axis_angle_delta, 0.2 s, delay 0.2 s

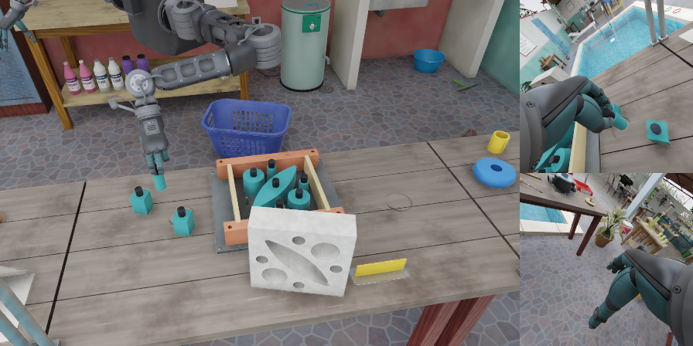R 390 -514 1063, 0 0 -100, 100 0 0, 96, tips 15 -12 123, 21 106 124, 4 106 125, -13 107 122. L 406 535 1028, 0 0 -100, -39 -92 0, 14, tips 15 -33 124, 24 -62 125, 6 -62 125, -10 -43 56. Base. Camera 762 1329 1721, -51 -55 -66, -72 70 -2

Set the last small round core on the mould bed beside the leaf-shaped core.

right rotation: -0.91 0.41 0.02 0.1; thumb: 0.0 0.0 0.0
left position: -7.5 6.2 -0.5; rotation: -0.03 0.02 1.00 11.1; gripper: 0.0; thumb: 0.2 -1.6 -0.6; index: -0.2 0.9 -0.3; middle: 0.0 0.8 -0.3; ring: 0.0 0.0 0.0
